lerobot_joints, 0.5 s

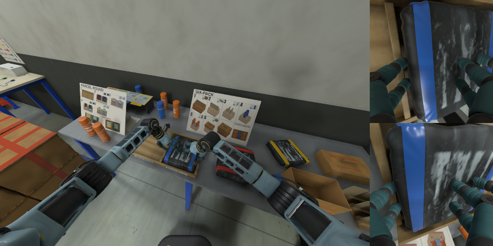R joints 34 21 -52 87 -141 68 153, 527 -37 911, 30 32 -90, 23 89 40, 75, tips 18 -56 129, 19 36 131, -19 36 131, -19 -56 129. L joints 46 15 -46 57 -116 75 -90, 567 74 909, 3 -45 -89, -38 -83 40, 71, tips 19 47 131, 19 -41 131, -19 -41 132, -19 47 131. Torso joints 827. Base. Head 0 44. Camera 136 1 1531, 72 0 -70, 0 -100 0
{"right_j1.pos": 34.1, "right_j2.pos": 21.1, "right_j3.pos": -51.5, "right_j4.pos": 87.4, "right_j5.pos": -140.8, "right_j6.pos": 68.4, "right_j7.pos": 152.8, "right_grip.pos": 67, "right_thumb_x.pos": 18.1, "right_thumb_y.pos": -55.5, "right_thumb_z.pos": 128.8, "right_index_x.pos": 18.6, "right_index_y.pos": 35.7, "right_index_z.pos": 131.0, "right_middle_x.pos": -18.6, "right_middle_y.pos": 35.9, "right_middle_z.pos": 130.8, "right_ring_x.pos": -18.6, "right_ring_y.pos": -56.0, "right_ring_z.pos": 128.8, "left_j1.pos": 46.4, "left_j2.pos": 15.0, "left_j3.pos": -45.8, "left_j4.pos": 56.7, "left_j5.pos": -116.2, "left_j6.pos": 74.6, "left_j7.pos": -89.9, "left_grip.pos": 64, "left_thumb_x.pos": 18.6, "left_thumb_y.pos": 46.6, "left_thumb_z.pos": 131.1, "left_index_x.pos": 18.6, "left_index_y.pos": -41.1, "left_index_z.pos": 131.5, "left_middle_x.pos": -18.6, "left_middle_y.pos": -40.8, "left_middle_z.pos": 131.6, "left_ring_x.pos": -18.6, "left_ring_y.pos": 47.4, "left_ring_z.pos": 131.0, "t1.pos": 827.4, "forward.pos": 0.0, "left.pos": 0.0, "turn_left.pos": 0.0, "pan.pos": 0.0, "tilt.pos": 43.9}

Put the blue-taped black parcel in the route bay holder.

{"right_j1.pos": 34.9, "right_j2.pos": 24.6, "right_j3.pos": -49.1, "right_j4.pos": 93.7, "right_j5.pos": -137.1, "right_j6.pos": 72.4, "right_j7.pos": 152.3, "right_grip.pos": 69, "right_thumb_x.pos": 18.1, "right_thumb_y.pos": -53.3, "right_thumb_z.pos": 130.1, "right_index_x.pos": 18.6, "right_index_y.pos": 40.6, "right_index_z.pos": 130.9, "right_middle_x.pos": -18.6, "right_middle_y.pos": 39.8, "right_middle_z.pos": 130.8, "right_ring_x.pos": -18.6, "right_ring_y.pos": -53.3, "right_ring_z.pos": 130.2, "left_j1.pos": 47.3, "left_j2.pos": 18.0, "left_j3.pos": -44.5, "left_j4.pos": 62.5, "left_j5.pos": -114.2, "left_j6.pos": 78.4, "left_j7.pos": -86.5, "left_grip.pos": 64, "left_thumb_x.pos": 18.6, "left_thumb_y.pos": 47.0, "left_thumb_z.pos": 131.1, "left_index_x.pos": 18.6, "left_index_y.pos": -42.8, "left_index_z.pos": 131.5, "left_middle_x.pos": -18.6, "left_middle_y.pos": -34.4, "left_middle_z.pos": 132.1, "left_ring_x.pos": -18.6, "left_ring_y.pos": 47.4, "left_ring_z.pos": 131.4, "t1.pos": 827.4, "forward.pos": -0.1, "left.pos": 0.0, "turn_left.pos": 0.0, "pan.pos": 0.0, "tilt.pos": 43.9}
